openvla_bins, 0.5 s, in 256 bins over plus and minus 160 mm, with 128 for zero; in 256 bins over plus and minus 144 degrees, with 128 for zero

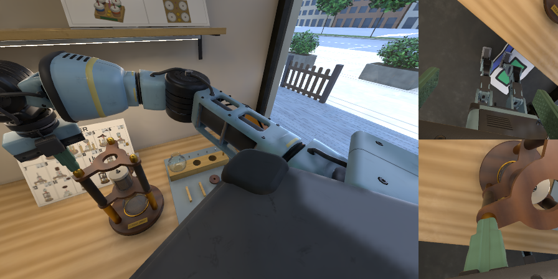R -355 68 390, -4 76 65, 73 -43 54, 0. L -323 147 85, 0 79 61, 64 -47 60, 110. Base. Head -50 38. Camera 634, 0 -79 -62

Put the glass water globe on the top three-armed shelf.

128 124 125 128 128 128 1 128 128 128 128 128 128 255 128 128 128 128 128
